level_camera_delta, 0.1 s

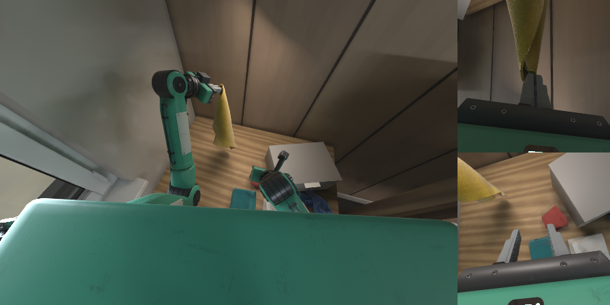R 135 575 269, 1 79 61, 96 15 -22, 45. L -45 366 512, 56 53 64, -68 -15 72, 2. Base. Head 3 58. Camera 1703, 0 85 53, 100 0 0

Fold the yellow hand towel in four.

R500500500 L500500500500500500498 B500500500 E499500
